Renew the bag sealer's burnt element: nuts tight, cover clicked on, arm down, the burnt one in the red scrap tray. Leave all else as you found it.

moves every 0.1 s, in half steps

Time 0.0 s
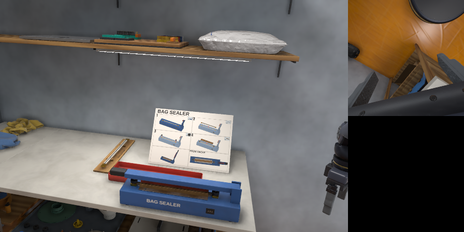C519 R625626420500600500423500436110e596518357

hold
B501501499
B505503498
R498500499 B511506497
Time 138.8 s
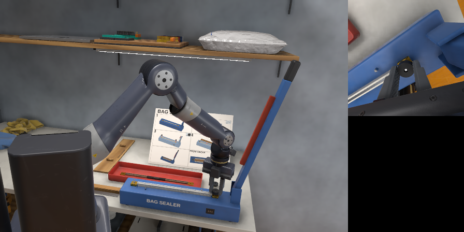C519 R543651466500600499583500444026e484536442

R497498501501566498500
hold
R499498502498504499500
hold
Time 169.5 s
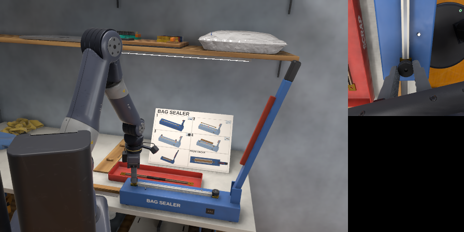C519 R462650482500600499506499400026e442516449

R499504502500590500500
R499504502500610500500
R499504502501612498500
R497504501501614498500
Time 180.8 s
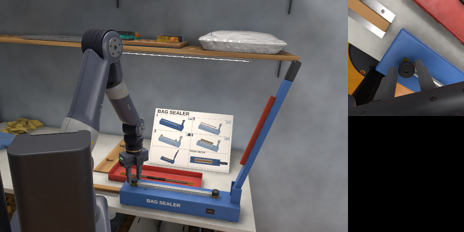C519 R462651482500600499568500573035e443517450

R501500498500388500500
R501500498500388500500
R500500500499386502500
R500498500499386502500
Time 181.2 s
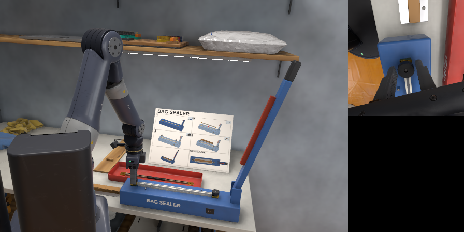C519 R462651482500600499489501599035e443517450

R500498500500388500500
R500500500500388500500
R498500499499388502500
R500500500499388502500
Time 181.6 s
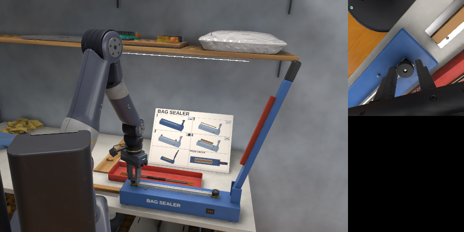C519 R462651482500600499418501557035e443517450

R501500498500388500500
R501500498500388500500
R500498500499388502500
R500498500499388502500
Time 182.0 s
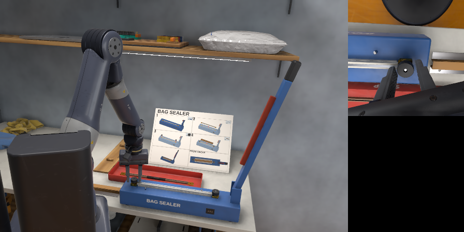C519 R462651482500600499403500475035e443517450

R500500500500388500500
R500500500502388501500
R500500500499388502500
R501500498499388502500
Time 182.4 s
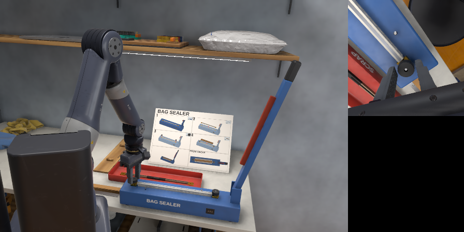C519 R462651482500600499455500410035e443517450

R498500499500388500500
R498500499500418500500
R500498500500464500500
hold
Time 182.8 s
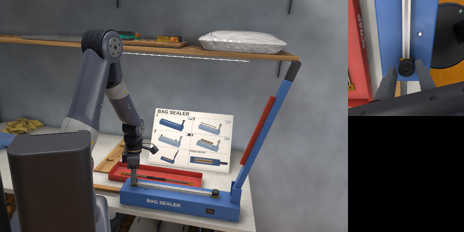C519 R462651482500600499512499401035e443517450

hold
R501500498500500500465
hold
hold
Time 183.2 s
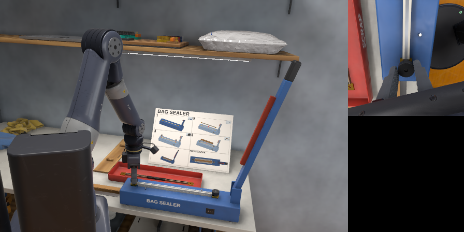C519 R462651482500600499513499401027e443517450

hold
hold
R500500500500530500500
R500500500500576500500
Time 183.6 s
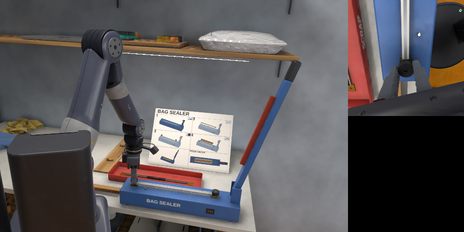C519 R462651482500600499504499400026e443517450

R500500500501604498500
R500500500501610498500
R500500500501612498500
R500500500501612498500
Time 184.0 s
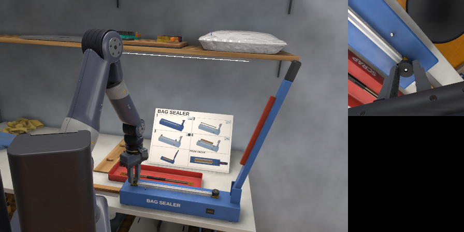C519 R462651482500600499430500429026e443517450

R500500500501614498500
R498500499501614498500
R498500499501612498500
R498500499501612498500
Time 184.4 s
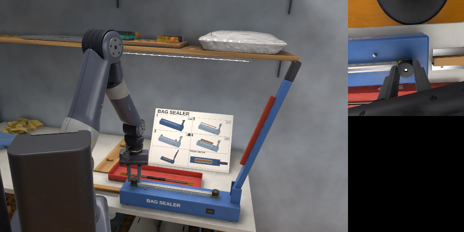C519 R462651482500600500400500507026e443517450

R498500499499612497500
R498500499499612497500
R498500499498612499500
R498500499500612500500
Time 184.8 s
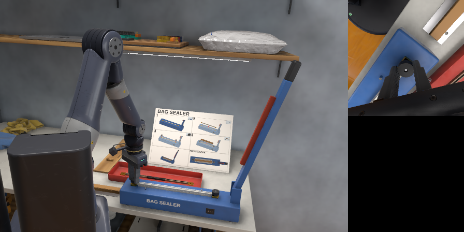C519 R462651482500600500439500579026e443517450

R498500499498612499500
R498500499498612499500
R498500499499612497500
R497500501499614497500
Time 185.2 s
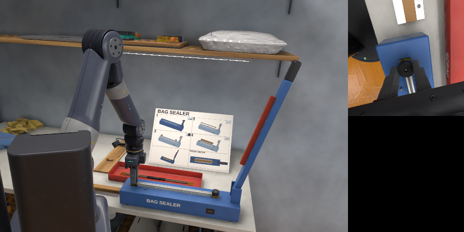C519 R462651482500600500520500598026e443517450

R497500501500612500500
R497500501500612500500
R497500501500612500500
R497500501501612498500
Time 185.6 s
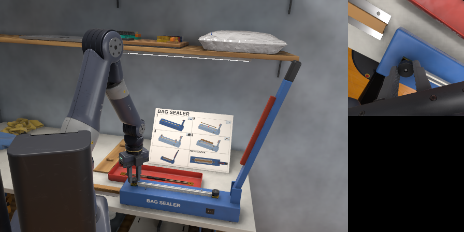C519 R462651482500600499587500549026e443517450

R497500501501612498500
R497500501501612498500
R499500502501584498500
R499500502501538498500
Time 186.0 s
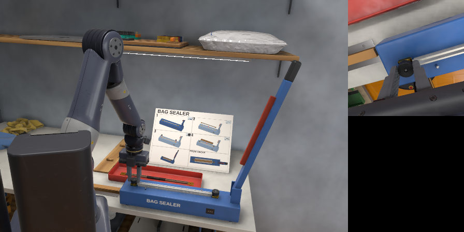C519 R462651482500600499597500475026e443517450

hold
hold
R500500500500500500500
hold
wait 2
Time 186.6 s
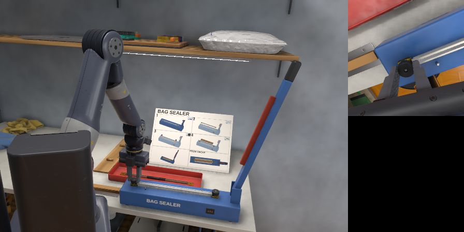C519 R462651482500600499596500470026e443517450

R500500500500498500510
R500500500500500500509
R500500500500500500500
hold
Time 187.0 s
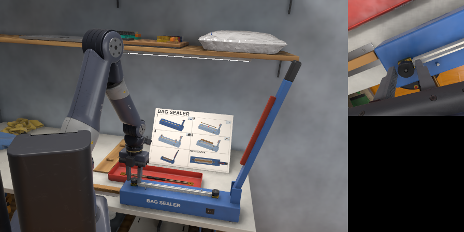C519 R462651482500600499596500471035e443517450

R500498500500494500500
R498498499500456500500
R498500499500412500500
R500500500500392500500
